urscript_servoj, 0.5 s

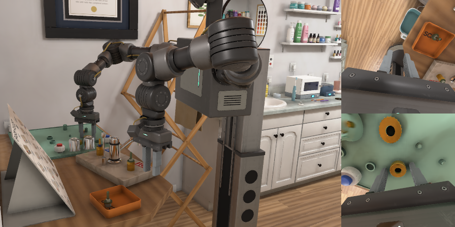R joints 92 50 -121 97 -62 -2 -98, 494 -401 25, 0 0 -100, 81 -59 0, 54. L joints 118 56 -126 129 -71 5 4, 402 372 164, 0 0 -100, 43 -90 0, 28. Torso joints 782. Base. Camera 663 1221 550, -34 -91 -24, -94 34 3
servoj([1.6128, 0.8654, -2.1033, 1.6919, -1.0739, -0.0299, -1.7025]) # right
rq_move(131) # right
servoj([2.0670, 0.9822, -2.1985, 2.2543, -1.2452, 0.0825, 0.0727]) # left
rq_move(190) # left
set_torso([0.782])
set_base([0.000, 0.000, 0.0000])

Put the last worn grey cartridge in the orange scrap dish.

servoj([1.7181, 0.9641, -2.0663, 1.6311, -1.1938, 0.0610, -1.5935]) # right
rq_move(175) # right
servoj([1.9705, 0.7429, -2.1041, 2.3327, -1.1887, 0.0420, 0.3904]) # left
set_base([0.000, 0.000, 0.0001])
